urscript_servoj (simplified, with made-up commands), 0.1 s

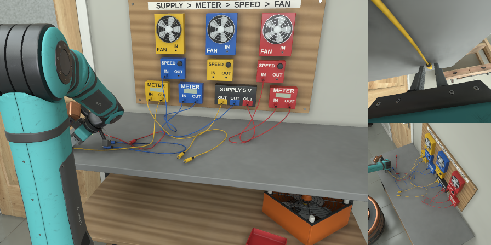R joints -36 -4 126 56 63 -110, 386 441 18, -34 67 -66, -89 -45 0, 24. Camera -182 -471 499, 76 53 -37, 57 -82 -2
servoj([-0.6304, -0.0733, 2.1949, 0.9796, 1.1012, -1.9137])
rq_move(200)

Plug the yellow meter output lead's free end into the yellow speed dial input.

servoj([-0.6300, -0.0707, 2.1996, 0.9818, 1.0971, -1.9200])
